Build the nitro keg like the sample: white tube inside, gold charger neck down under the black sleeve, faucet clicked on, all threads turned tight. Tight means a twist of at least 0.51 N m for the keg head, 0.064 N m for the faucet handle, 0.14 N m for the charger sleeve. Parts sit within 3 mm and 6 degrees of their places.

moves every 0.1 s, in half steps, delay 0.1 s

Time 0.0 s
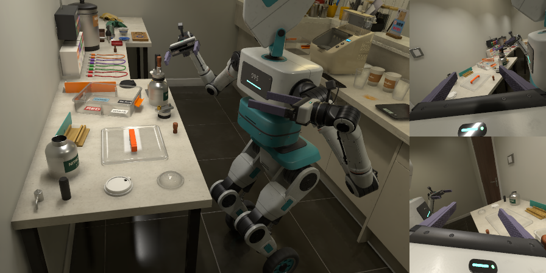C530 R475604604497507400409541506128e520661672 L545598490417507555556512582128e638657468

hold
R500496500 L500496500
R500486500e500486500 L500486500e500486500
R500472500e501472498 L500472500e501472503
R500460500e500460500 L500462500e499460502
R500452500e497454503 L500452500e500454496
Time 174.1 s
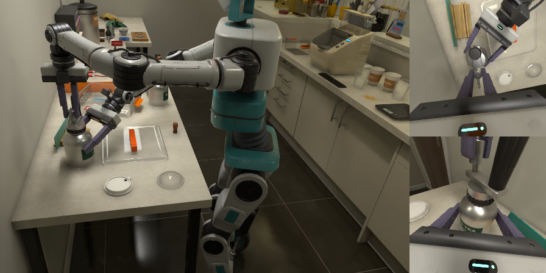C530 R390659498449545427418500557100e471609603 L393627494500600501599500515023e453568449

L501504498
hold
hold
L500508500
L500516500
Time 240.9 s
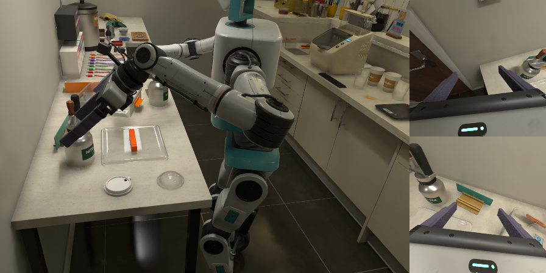C530 R394638561431564467456500590125e487604641 L420599423427567487482500598124e534571396

L510498474499478506500
L506500487
hold
L500500500500500500500
hold
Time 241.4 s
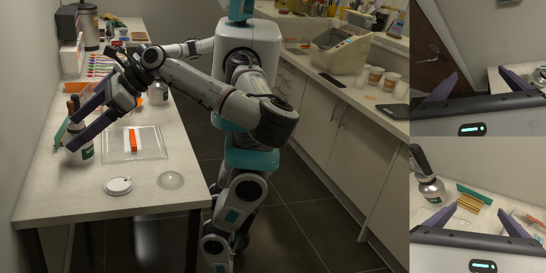C530 R394638561431564467456500590125e487604641 L422599420426564479473500596124e535571397

hold
hold
hold
hold
hold
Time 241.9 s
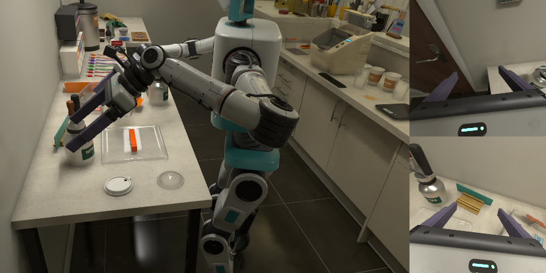C530 R394638561431564467456500590125e487604641 L422599420426564479473500596124e535571396

done
